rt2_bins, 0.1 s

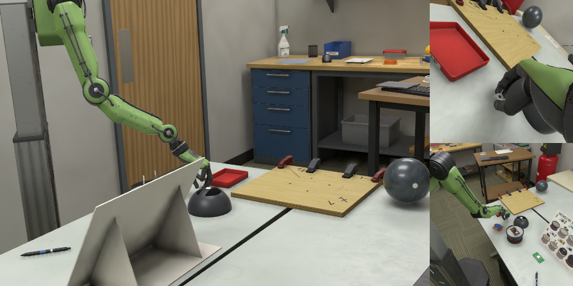R 478 -353 773, -1 0 -100, 90 -43 -1, 11, tips 15 35 123, 24 61 125, 7 60 125, -10 43 56. Base. Camera 133 -2298 1446, 20 95 -25, 97 -22 -5

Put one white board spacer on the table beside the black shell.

0 129 129 122 128 128 128 255 128 128 128 128 128 128 128 128 128 128 128 128 128 128 128
